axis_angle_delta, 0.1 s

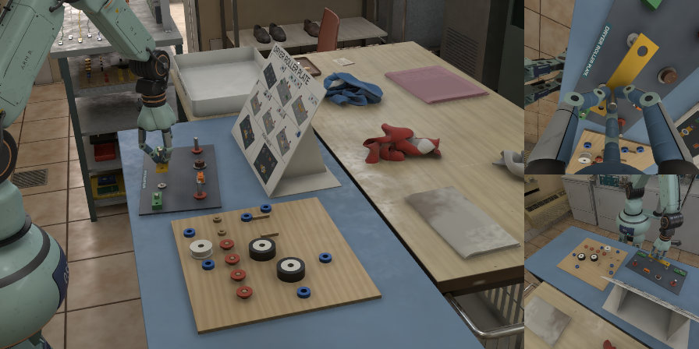R 359 333 939, 0 0 -100, 99 -12 0, 6, tips 0 -10 147, 10 7 146, -9 6 146. Base. Camera 260 -1212 1685, 20 86 -47, 97 -25 -4

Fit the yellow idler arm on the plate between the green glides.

position: -0.6 0.6 -0.8; rotation: 0.95 0.32 0.06 0.4; gripper: 0.0; thumb: 0.0 1.3 -0.7; index: -1.8 -1.2 -1.3; middle: 1.7 -0.9 -1.1
base: 0.0 0.0 0.0
